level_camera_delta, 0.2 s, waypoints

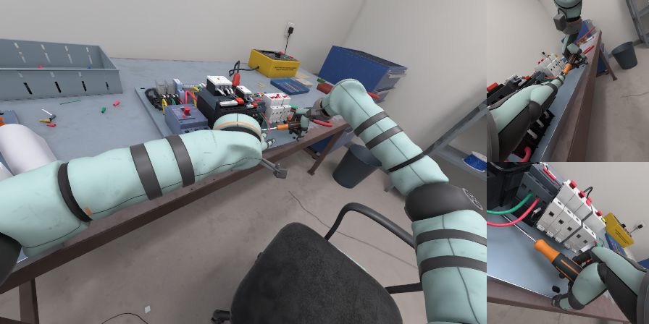R 248 288 520, 0 100 0, -28 0 96, 10, tips 8 10 104, 18 47 104, 7 18 75. L 104 299 350, 25 94 22, -21 28 -94, 25, tips 47 -87 63, 22 -121 81, 3 -129 86. Base. Head -28 15. Camera 315, 16 65 74, 97 -24 0

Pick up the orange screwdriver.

R500500500500500500496t500504500i500500500m500500499 L500500500t501500500i500500500m500500500 B500500500 E500501
